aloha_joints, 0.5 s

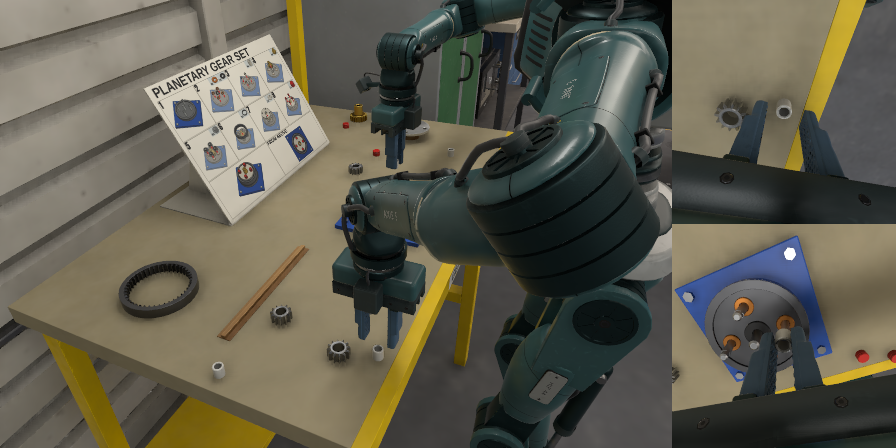R joints 72 23 -89 110 -108 90 -86, 369 -35 105, 1 0 -100, -14 -99 0, 15. L joints 86 91 -124 133 62 -63 -42, 247 355 43, 0 0 -100, -100 0 0, 32. Torso joints 492. Base. Camera 58 828 563, 39 -74 -55, -90 -44 -4
[1.504, 1.594, -2.168, 2.317, 1.086, -1.102, -0.728, 0.29, 1.259, 0.404, -1.546, 1.918, -1.887, 1.577, -1.494, 0.14, 0.492, 0.000, 0.000, 0.000]

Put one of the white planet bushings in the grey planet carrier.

[1.504, 1.594, -2.168, 2.317, 1.085, -1.102, -0.728, 0.29, 1.249, 0.398, -1.555, 1.920, -1.896, 1.571, -1.484, 0.07, 0.492, 0.000, 0.000, 0.000]
